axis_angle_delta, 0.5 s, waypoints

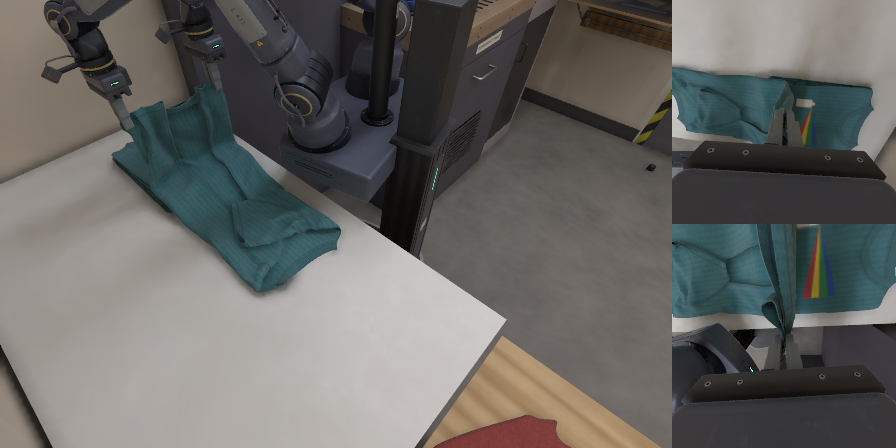R 341 204 240, -10 2 -99, 97 -21 -10, 5. L 393 439 242, -11 2 -99, 97 -21 -11, 3. Base. Camera -405 841 756, 34 -57 -75, -86 -52 0

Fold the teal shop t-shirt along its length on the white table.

right position: -5.1 1.1 3.4; rotation: -0.25 -0.97 -0.01 2.5; gripper: 0.7
left position: -5.1 1.1 3.4; rotation: -0.23 -0.97 -0.02 2.4; gripper: 0.1
base: 0.0 0.0 0.0
